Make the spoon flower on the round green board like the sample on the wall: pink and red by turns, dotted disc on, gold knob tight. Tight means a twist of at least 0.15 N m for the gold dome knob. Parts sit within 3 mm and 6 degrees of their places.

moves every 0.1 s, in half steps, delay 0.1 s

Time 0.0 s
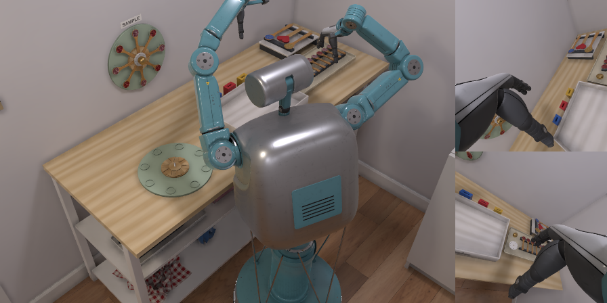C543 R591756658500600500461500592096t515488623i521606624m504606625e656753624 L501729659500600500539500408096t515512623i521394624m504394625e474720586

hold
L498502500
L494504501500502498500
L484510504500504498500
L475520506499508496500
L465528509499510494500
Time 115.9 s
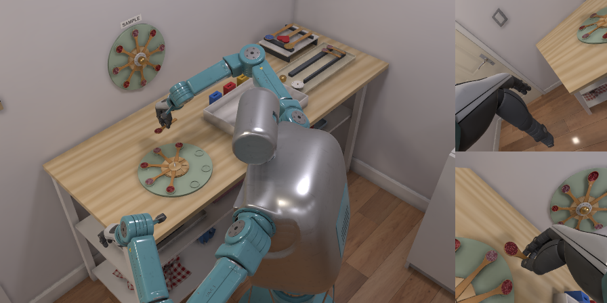C543 R433802609500600500433500575005t516536624i524555626m506558625e516740620 L418789453500600500583500444096t515512623i521394624m504394625e464768377

R505500495
R511502485500496500500
R520502474498480500500
R530504464498458500500
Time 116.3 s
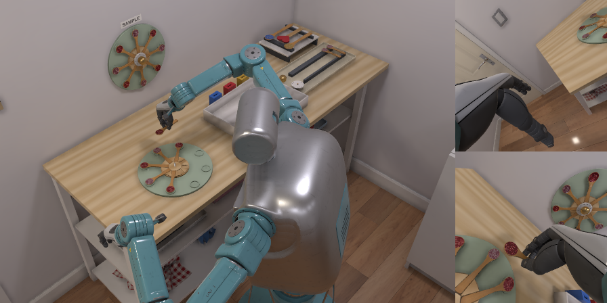C543 R436802606500600500429500570005t516536624i524555626m506558625e518740621 L418789453500600500583500444096t515512623i521394624m504394625e464768377

R538508455496432501500
R543512450496410501500e577526528
R547516447496402501500e571526521
R544516446496400499500e555524515
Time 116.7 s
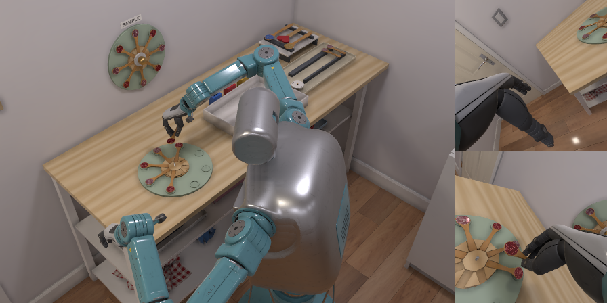C543 R445805595500600498402500518005t516536624i524555626m506558625e532745626 L418789453500600500583500444096t515512623i521394624m504394625e464768377

R542520446496400499500e536524512
R541522449496402499500e516526506
R539528451495402497500e495532503
R537532451495400497500
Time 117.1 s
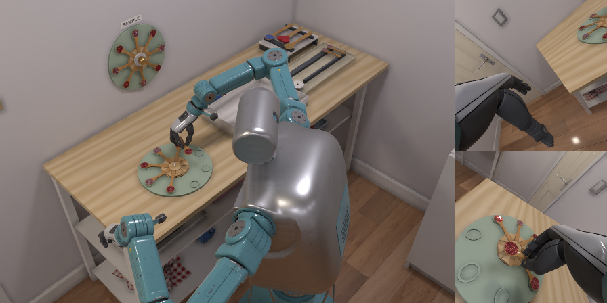C543 R454809584503600497414501449005t516536624i524555626m506558625e537751628 L418789453500600500583500444096t515512623i521394624m504394625e464768377

R536540454495400497500
R531546457497402497500
R521546468497418497500
R514542482499438496500t500512496e447514486
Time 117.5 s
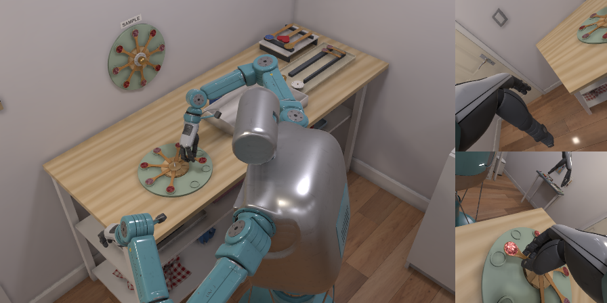C543 R460818575507600498466501406005t516536624i524555626m506558625e526756627 L418789453500600500583500444096t515512623i521394624m504394625e464768377

R508532492500466498500
R501520498500488500500
R500510500
hold
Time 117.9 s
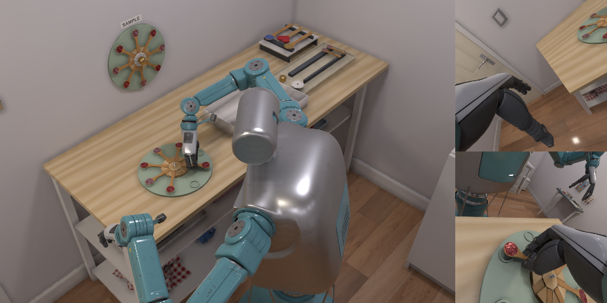C543 R461823574508600499481501402005t515536624i524555626m506558625e522758625 L418789453500600500583500444096t515512623i521394624m504394625e464768377

R500500500
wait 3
R500500502
R501500504
hold
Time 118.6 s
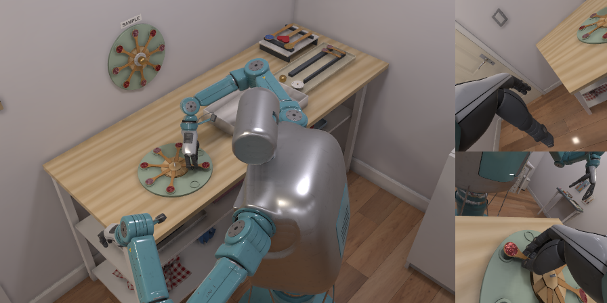C543 R461823575508600499481501402005t515536624i524555626m506558625e522758625 L418789453500600500583500444096t515512623i521394624m504394625e464768377

hold
hold
R500502502498498500500
R500504502497496503500
R500508502
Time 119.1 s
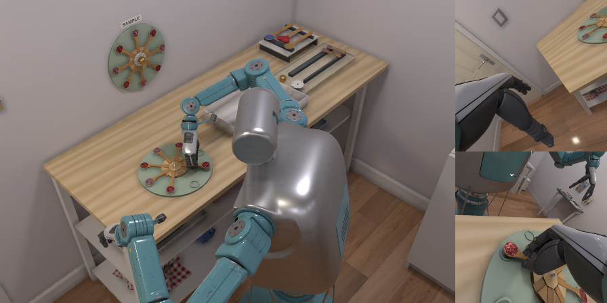C543 R461823575507600498482500402005t515536624i524555626m506558625e522758626 L418789453500600500583500444096t515512623i521394624m504394625e464768377

R500508502
hold
R500502500
hold
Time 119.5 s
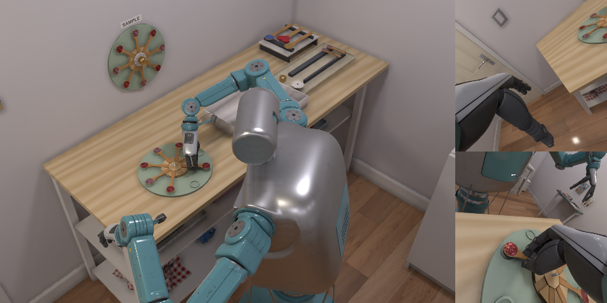C543 R461825575507600498483499402005t515536624i524555626m506558625e522759626 L418789453500600500583500444096t515512623i521394624m504394625e464768377

hold
R500502500t501509497i499495498m499495498
Rt500503499i500498499m500498499
R500502500t500499500i500501500m500501500
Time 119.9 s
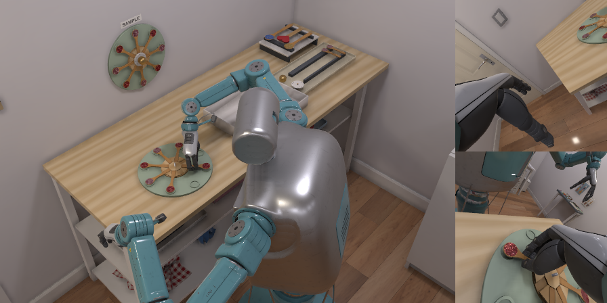C543 R461825575507600498483499402006t515535624i524555626m506558625e522759626 L418789453500600500583500444096t515512623i521394624m504394625e464768377

Rt500499500i500502500m500502500
Rt500499500i500502500m500502500
Rt500498500i500503500m500502500
Rt500494500i500507500m500505500
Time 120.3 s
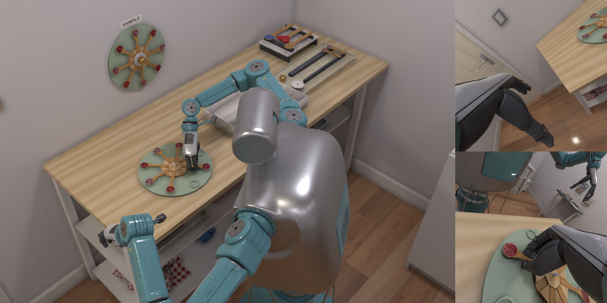C543 R461825575507600498483499402011t515534624i524558626m506561625e522759626 L418789453500600500583500444096t515512623i521394624m504394625e464768377

R500498500t500490500i499513500m500510500
R500492500m500508500
R500480500500504500500
R500464502500522502500i500502499
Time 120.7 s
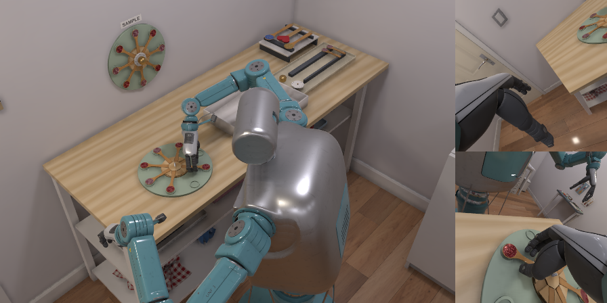C543 R461823575507600498481499402030t515524624i523570626m506569625e523758626 L418789453500600500583500444096t515512623i521394624m504394625e464768377

R504448509503544503500
R519428534505576505500e601470518
R529418557506596507500
R528440553504580507500
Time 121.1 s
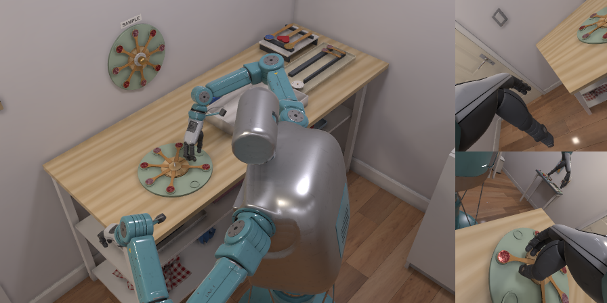C543 R464809582502600499436501423031t515524624i524570625m506570625e543754629 L418789453500600500583500444096t515512623i521394624m504394625e464768377

R518476539501552504500
R507496521500524500500
hold
hold
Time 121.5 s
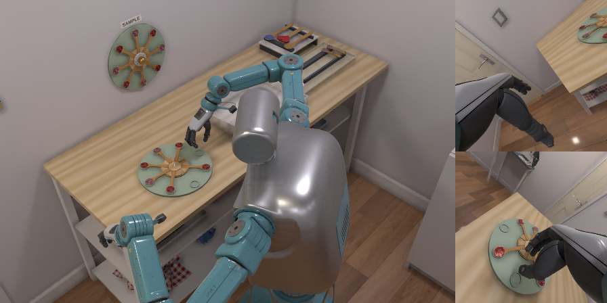C543 R467806587500600500420500440031t515524624i524570625m506570625e552755629 L418789453500600500583500444096t515512623i521394624m504394625e464768377

R500500500
B500499499
B500495495
B501487486
R500500502 B502477476
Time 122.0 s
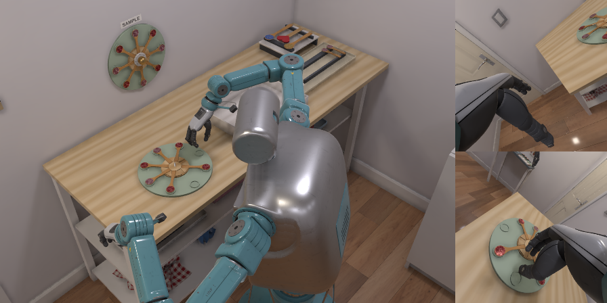C543 R468806589500600500420500441031t515524624i524570625m506570625e555755631 L418789456500600500582500443096t515512623i521394624m504394625e463768381

B502467467
B503459458
B503452450
B502445444
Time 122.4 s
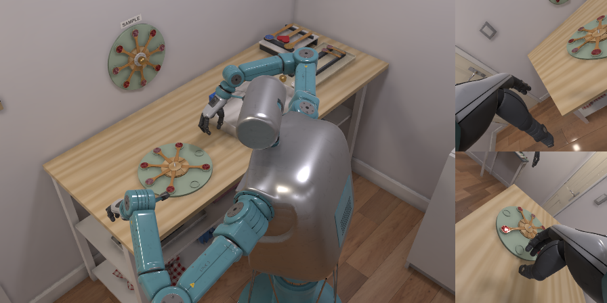C543 R485805613500600500413500450031t515524624i524570625m506570625e578755646 L420789486501600500575500434096t515512623i521394624m504394625e455768410

B502440439
B502436435
B502434432
B502433430
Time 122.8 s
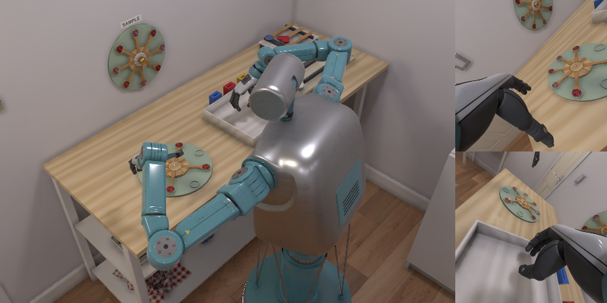C543 R519806649500600500405500468031t515524624i524570625m506570625e618755664 L431789537501600500561500421096t515512623i521394624m504394625e451768457

B502434431
B502435433
B502438436
B502442440
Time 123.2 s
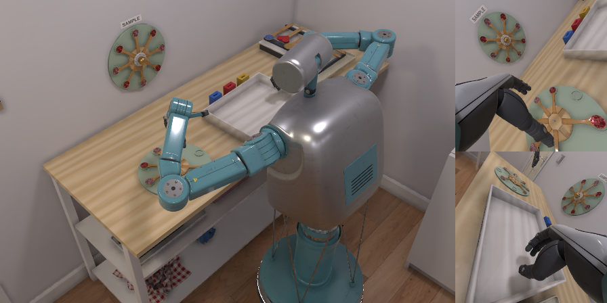C543 R563806680500600500401500488031t515524624i524570625m506570625e663755674 L454789589501600500543499410096t515512623i521394624m504394625e456768506

B502447445
B502454452
B502462460
B502471469
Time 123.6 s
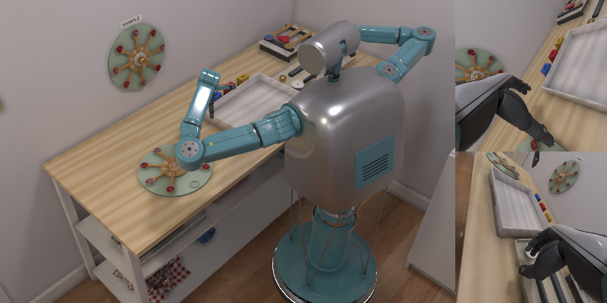C543 R602806697500600500400500504031t515524624i524570625m506570625e696755675 L479789625500600499528499404096t515512623i521394624m504394625e467768540

B502480479
B501489489
hold
hold
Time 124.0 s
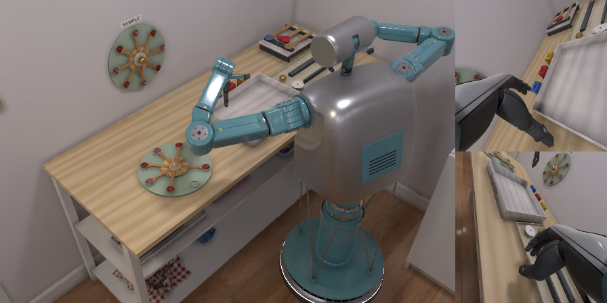C543 R615806701500600500401500510031t515524624i524570625m506570625e706755674 L489789636500600500523500403096t515512623i521394624m504394625e470768549

hold
hold
hold
hold
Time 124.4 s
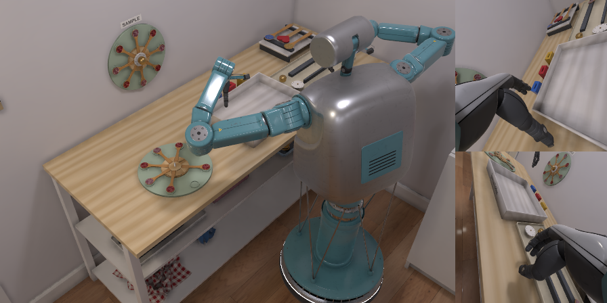C543 R615806701500600500400500510031t515524624i524570625m506570625e705755674 L488789636500600500523500403096t515512623i521394624m504394625e470768549

hold
R500500510
R502500524500504500500
R502500543500520500500
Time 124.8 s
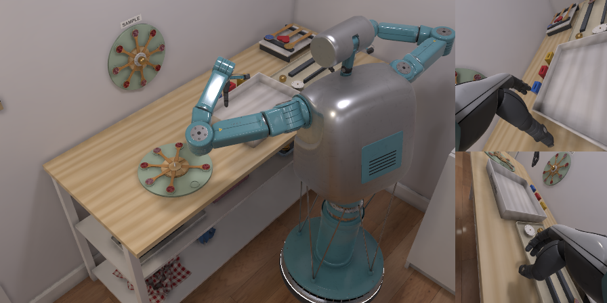C543 R615806703500600500401500511031t515524624i524570625m506570625e705755675 L488789636500600500523500403096t515512623i521394624m504394625e470768549

R505502561500542500500
R505506577500570500500
R505508587500590500500
R506508591502600500500
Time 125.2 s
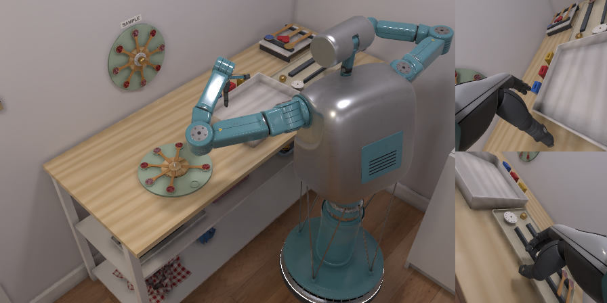C543 R616806716500600499412500547031t515524624i524570625m506570625e704755676 L488789636500600500523500403096t515512623i521394624m504394625e470768549

R507508593502602500500e457480535
R505508596502604500500e443474543
R505510596502604500500e426476550
R507514593503602497500
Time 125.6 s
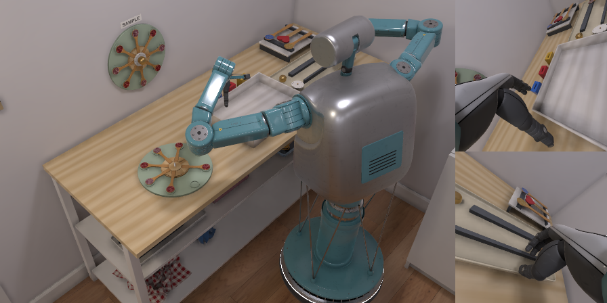C543 R618809739499600499476501597031t515524624i524570625m506570625e691750686 L488789636500600500523500403096t515512623i521394624m504394625e470767549

R507514593503602497500
R506516591502602500500
R506518589502598500500e372506542
R504520575501582498500
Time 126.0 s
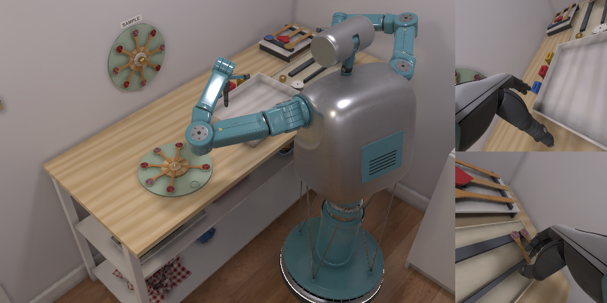C543 R619812758499600499547501588031t515524624i524570625m506570625e667750696 L488789636500600500523500403096t515512623i521394624m504394625e470768549

R502518557501560498500
R502516534502532500500
R502514516
hold
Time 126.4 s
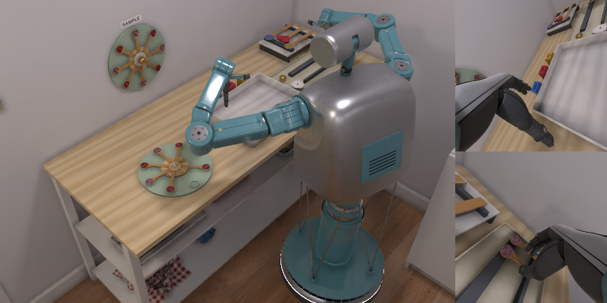C543 R620816767500600500570500571031t515524624i524570625m506570625e654754698 L488789636500600500523500403096t515512623i521394624m504394625e470768549

hold
R500500500
hold
R500504500t500503500i500499500m500497500
R500518498t500506500i500496500m500495500
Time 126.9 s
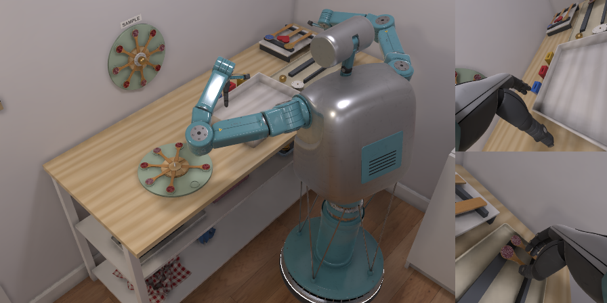C543 R620816767500600500570500572031t515524624i524570625m506570625e654754698 L488789636500600500523500403096t515512623i521394624m504394625e470768549

R500532498500502500500m500495500
R500532498t500505500i500496500m500495500
R500526500t500504500i500496500m500495500
R500514500t500504500i500496500m500495500
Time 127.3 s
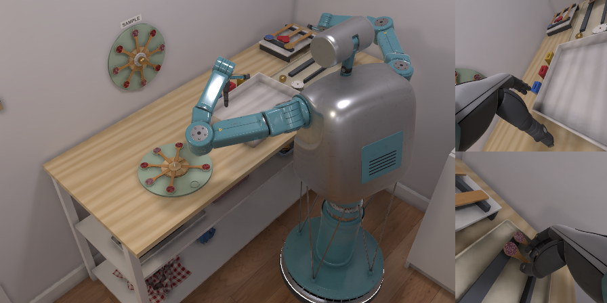C543 R620822767500600500570500571020t515530624i524566625m506564625e653757698 L488789636500600500523500403096t515512623i521394624m504394625e470768549

Rt500504500i500496500m500495500
Rt500504500i500496500m500495500
Rt500504500i500496500m500495500
Rt500505500i500496500m500494500
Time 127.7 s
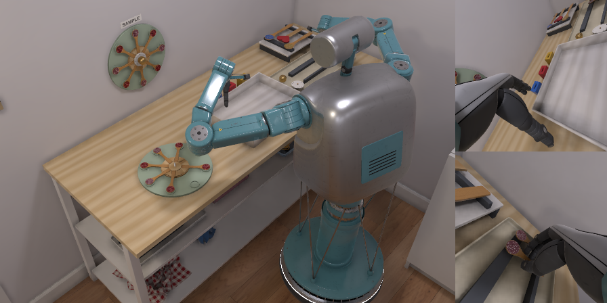C543 R619823767500600500570500571010t515534625i524561625m506558626e653758698 L488789636500600500523500403096t515512623i521394624m504394625e470768549

Rt500500499i500496500m500499499
Rt500502499i500501500m500498499
Rt500508498i500499499m500496498
Rt501513496i499497498m500494497
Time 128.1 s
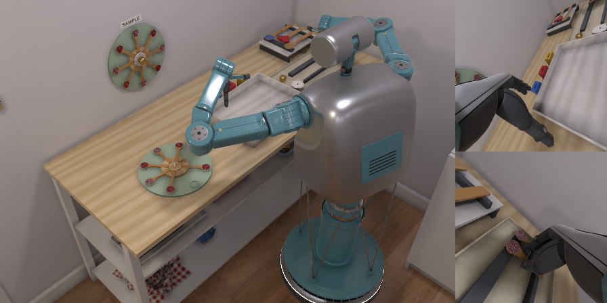C543 R620823767500600500570500571009t515534624i524559625m507556626e653758698 L488789636500600500523500403096t515512623i521394624m504394625e470768549

Rt501515495i499494498m499493496
Rm499492496
R500500498t501513496
hold
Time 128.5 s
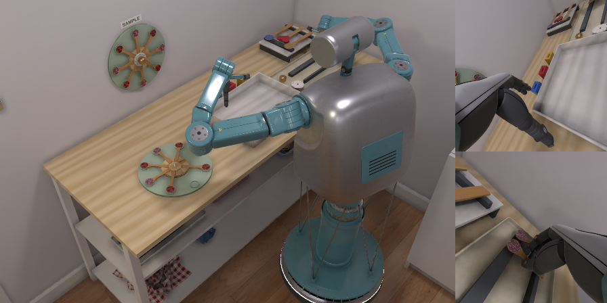C543 R620823767500600500570500571006t516537624i524559625m506556625e653758698 L488789636500600500523500403096t515512623i521394624m504394625e470768549

hold
hold
R500492500
R500482500500496500500
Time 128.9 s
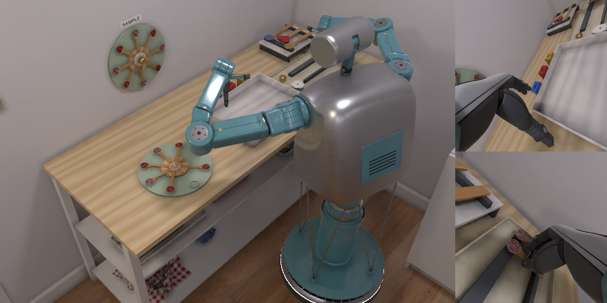C543 R620823767500600500570500571006t516536624i524558625m507556625e653757698 L488789636500600500523500403096t515512623i521394624m504394625e470768549

R500470498500484500500
R499460496500464500500e544468493
R497438480500434500500
R494422458498410500500
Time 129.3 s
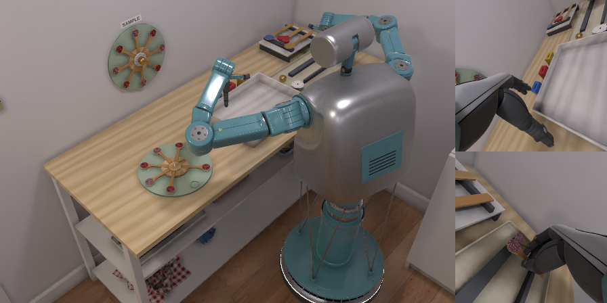C543 R619815766500600500555500583006t516536624i524558625m507556625e663751697 L488789636500600500523500403096t515512623i521394624m504394625e470768549

R491430438498404500500
R489452431500412500500e594484464
R490476443500436500500
R495490462498460500500
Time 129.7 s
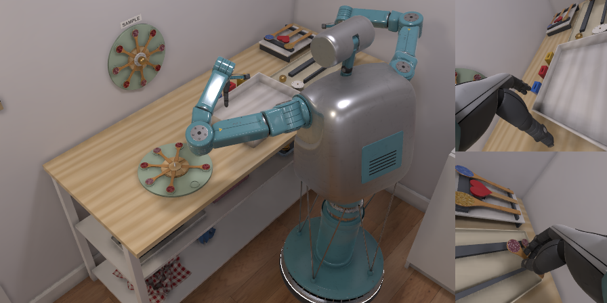C543 R617802753500600501493499600006t516536624i524558625m507556625e683748690 L488789636500600500523500403096t515512623i521394624m504394625e470768549

R498498484498482500500
R499500496
hold
R500502500498500500500
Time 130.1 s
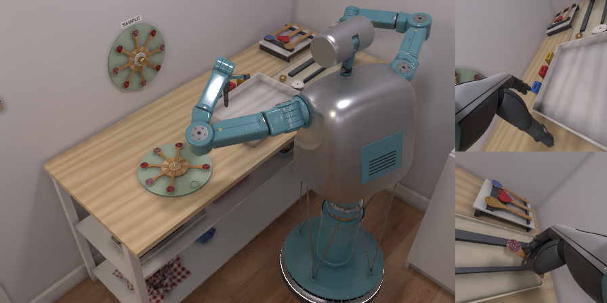C543 R617802750500600500481500598006t516536624i524558625m507556625e685748689 L488789636500600500523500403096t515512623i521394624m504394625e470768549

R500500500
R500500500
B500501501
B499506506
B498514515
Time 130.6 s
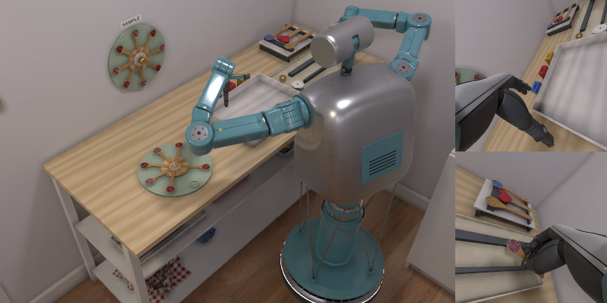C543 R616802750500600500481500598006t516536624i524558625m507556625e683748689 L488789635500600500523500403096t515512623i521394624m504394625e470768547

Rt500513495m499493497 B497524526
B496534537
B495542546
B493549554
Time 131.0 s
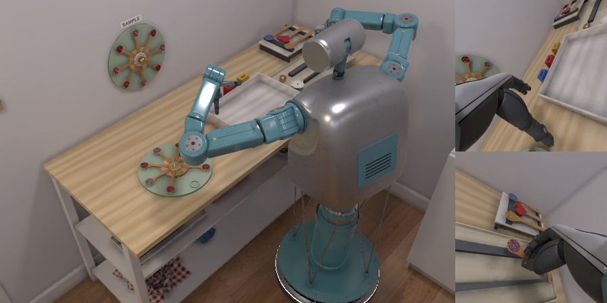C543 R590802742500600500472500596006t515537624i524558625m506556626e659748688 L473789617500600500532500405096t515512623i521394624m504394625e462768524

B491556561
B490561567
B490563570
B489565572
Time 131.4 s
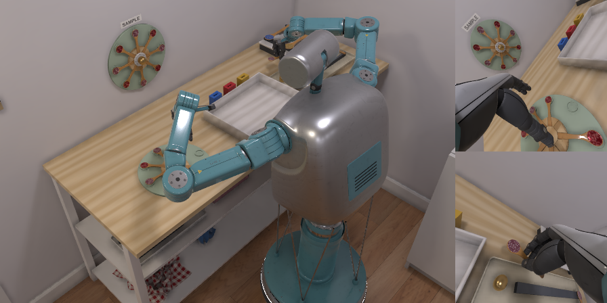C543 R537802719500600500454501589006t515537624i524558625m506556626e614748678 L446789573500600500550500413096t515512623i521394624m504394625e454768478

B489566573
B489565572
B490562569
R502500501500500502500 B491557564
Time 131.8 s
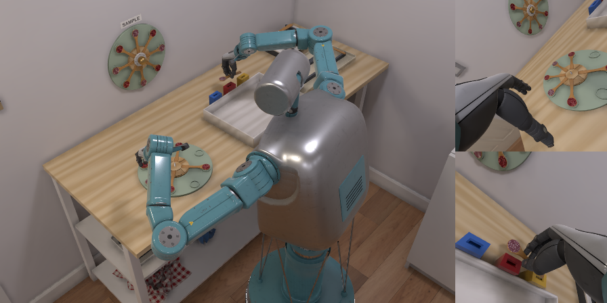C543 R483802680501600500435501576006t515537624i524558625m506556626e568748658 L427789518500600500568500427096t515512623i521394624m504394625e456768427

B492552557
B493545550
B494538542
B496529532
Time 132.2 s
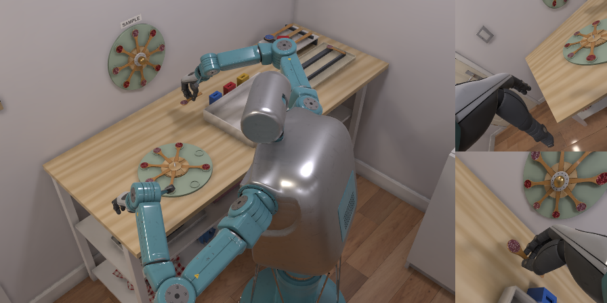C543 R449802643500600500423500564006t515537624i524558625m506556626e538748637 L422789474500600500579500439096t515512623i521394624m504394625e464768392

B498519521
Rt500512496 B499509511
hold
hold
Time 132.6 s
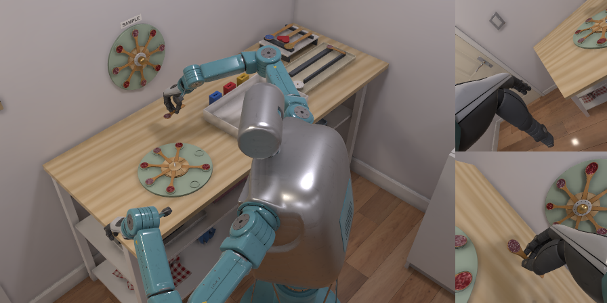C543 R439802630500600500420500560006t515537624i524558625m506556626e531748631 L421789459500600500583500444096t515512623i521394624m504394625e467768383

hold
hold
hold
R503500495
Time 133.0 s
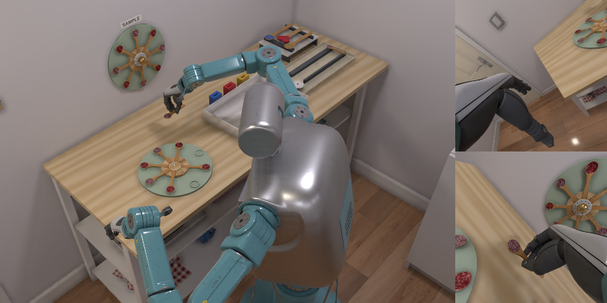C543 R440802630500600500420500560006t515537624i524558625m506556626e531748631 L422789460500600500583500444096t515512623i521394624m504394625e467768383

R505502488500496500500
R510502475500478500500
R514504466498456500500
R518506456498430500500
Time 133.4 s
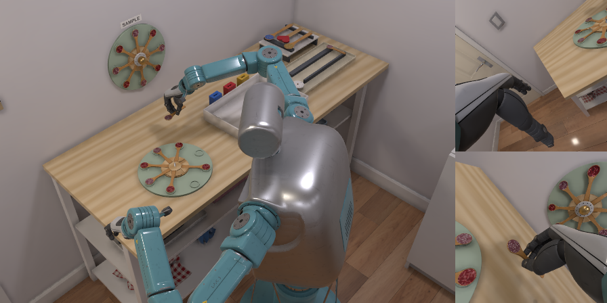C543 R441802626500600500414500551006t515537624i524558625m506556626e535749632 L421789460500600500583500444096t515512623i521394624m504394625e467768383

R521508451498410500500
R521508451496402501500
R519508452496400499500e502508501
R519512452498400499500
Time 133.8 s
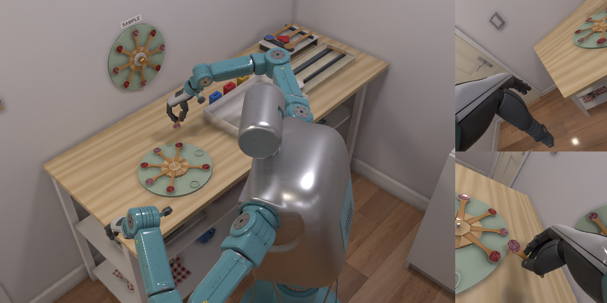C543 R446804616500600498401500488006t515537624i524558625m506556626e540752634 L422789460500600500583500444096t515512623i521394624m504394625e467768383

R518512450498398499500
R520516450496396499500
R518516448496396499500
R518520450498396499500e425510480
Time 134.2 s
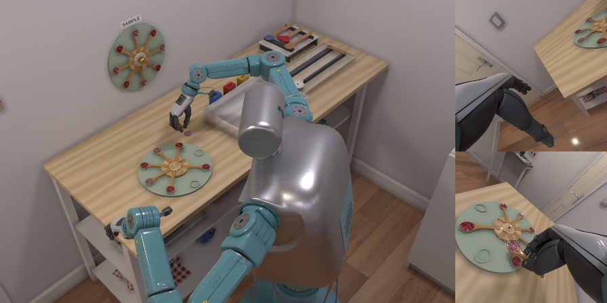C543 R449806607502600498428500430006t515537624i524558625m506556626e534755633 L422789460500600500583500444096t515512623i521394624m504394625e467768383

R518522450500396498500e419508473
R519526452500396498500e418512467
R518532456500396498500e418514461
R515538461501398498500e418514454
